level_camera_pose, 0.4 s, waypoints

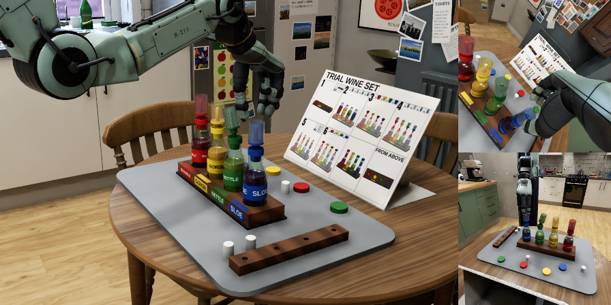R 59 308 1092, 1 100 -3, 69 1 72, 49, tips 20 22 148, 31 89 150, 8 90 150, -13 51 73. Base. Camera 576, 0 35 94, 100 0 0
R515577523501600497569501572049t500500500i500500500m500500500r500500500 B500500500

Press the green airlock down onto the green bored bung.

R505569538512599489570500571051t499499500i500502500m500501500r500498506
